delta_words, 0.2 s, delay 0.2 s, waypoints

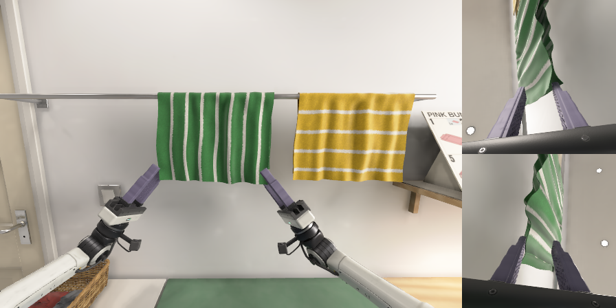R 101 137 507, -58 -74 34, 1 -42 -91, 46. L -223 124 504, 57 -75 34, -1 41 91, 47. Base. Head 0 8. Camera 1400, 0 14 99, 100 0 0

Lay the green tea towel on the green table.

R right 0 tipnear 1 L right 12 up 2 away 4 tipnear 1 B500500500 E500501
